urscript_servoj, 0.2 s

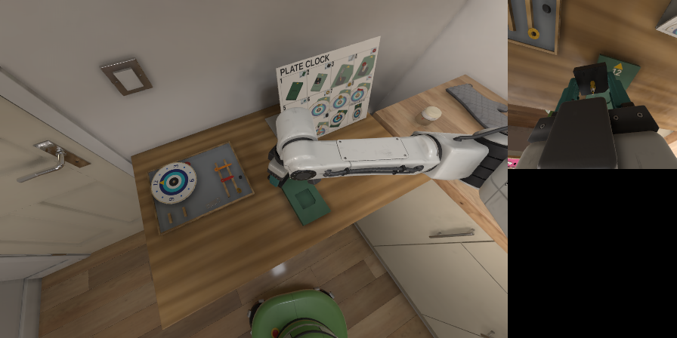R joints 53 69 -112 130 59 -88 40, 707 63 95, 0 0 -100, 67 -74 0, 55. Torso joints 597. Base. Head -10 64. Camera 503 184 596, 43 -8 -90, -17 -98 0
servoj([0.9202, 1.1957, -1.9556, 2.2679, 1.0371, -1.5331, 0.6982])
rq_move(106)
set_torso([0.597])
set_base([0.000, 0.000, 0.0000])
set_head([-0.1747, 1.1187])

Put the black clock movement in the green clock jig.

servoj([1.0864, 1.1748, -2.0234, 2.3738, 0.9750, -1.5723, 0.8575])
rq_move(133)
set_base([0.000, 0.000, -0.0002])
